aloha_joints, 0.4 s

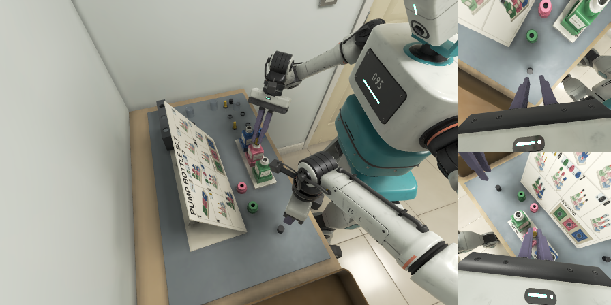R joints 42 21 -38 122 54 -102 5, 432 -28 153, 25 44 -86, 86 -50 0, 11. L joints 114 58 -121 127 94 -75 35, 360 240 117, 0 0 -100, -50 -86 0, 27. Torso joints 366. Base. Camera 541 467 754, -1 -59 -81, -100 3 -1
[1.988, 1.005, -2.106, 2.210, 1.644, -1.300, 0.608, 0.21, 0.731, 0.374, -0.657, 2.121, 0.950, -1.782, 0.080, 0.08, 0.366, 0.000, 0.000, 0.000]

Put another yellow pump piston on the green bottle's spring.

[1.988, 1.005, -2.106, 2.210, 1.645, -1.301, 0.608, 0.21, 0.742, 0.377, -0.660, 2.121, 0.959, -1.782, 0.088, 0.19, 0.366, 0.000, 0.000, 0.000]
